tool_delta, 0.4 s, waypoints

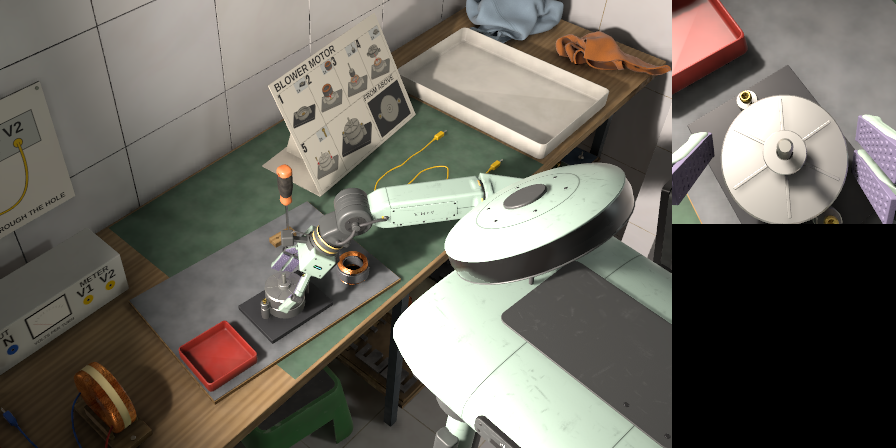R -107 1218 1065, -57 82 -5, -9 0 100, 99. Base. Camera 2148, 0 70 72, 100 0 0

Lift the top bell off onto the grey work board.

R500500499500500500470
